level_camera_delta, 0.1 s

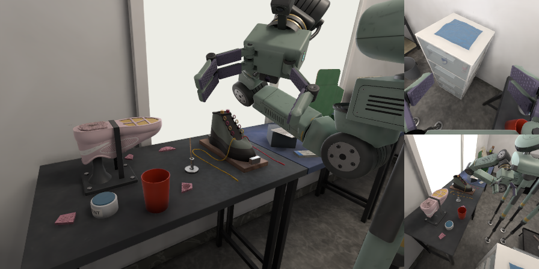R 53 59 280, -50 57 -65, -85 -17 50, 120. Base. Camera 383, 1 34 94, 100 -3 0

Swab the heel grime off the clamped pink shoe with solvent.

R500500500500500500501 B501532489
